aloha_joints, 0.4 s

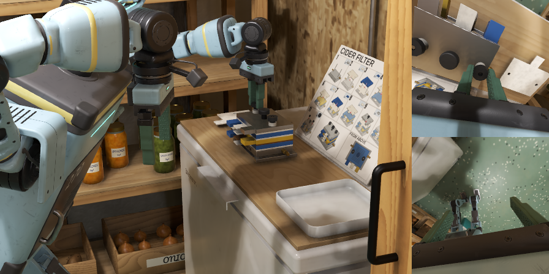R joints 19 137 41 118 -39 86 -131, 354 -247 302, 0 0 -100, 0 -100 0, 110. L joints 125 80 -83 95 92 -104 -125, 452 522 136, -1 0 -100, -63 78 1, 26. Torso joints 379. Base. Camera 648 -1357 748, -17 92 -35, 98 17 -3
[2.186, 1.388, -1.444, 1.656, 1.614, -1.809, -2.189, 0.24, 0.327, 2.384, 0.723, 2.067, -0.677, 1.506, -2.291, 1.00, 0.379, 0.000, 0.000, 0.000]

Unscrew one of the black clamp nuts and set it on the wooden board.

[2.163, 1.388, -1.426, 1.659, 1.607, -1.807, -1.231, 0.00, 0.322, 2.384, 0.721, 2.071, -0.681, 1.500, -2.290, 1.00, 0.381, 0.000, 0.000, 0.000]
